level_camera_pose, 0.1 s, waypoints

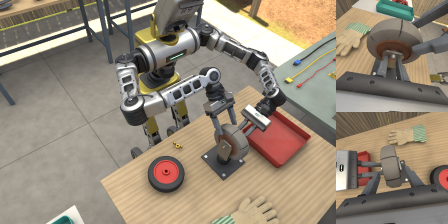R 247 710 517, 39 77 -50, -79 0 -61, 68. L 309 769 515, -65 57 -50, -62 0 79, 23. Base. Camera 918, 2 77 63, 100 -3 0
R562677379539577450421500439068 L577692379435557450438500579023 B500500500

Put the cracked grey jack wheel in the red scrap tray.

R564681377539577450422500438068 L578692379436558450439500579000
